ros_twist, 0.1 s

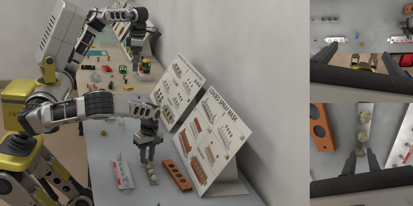R 456 -119 32, 0 0 -100, -83 -56 0, 27. L 380 136 338, 0 0 -100, 0 -100 0, 110. Base. Camera 451 -1409 864, 1 91 -41, 100 2 7

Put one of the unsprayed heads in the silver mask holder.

right_twist: {linear: {x: 0.000, y: 0.000, z: 0.000}, angular: {x: 0.00, y: 0.00, z: 0.00}}
right_gripper: {position: 0.023}
left_twist: {linear: {x: 0.000, y: 0.000, z: 0.000}, angular: {x: 0.00, y: 0.00, z: 0.00}}
left_gripper: {position: 0.110}
cmd_vel: {linear: {x: 0.000, y: 0.000}, angular: {z: 0.00}}
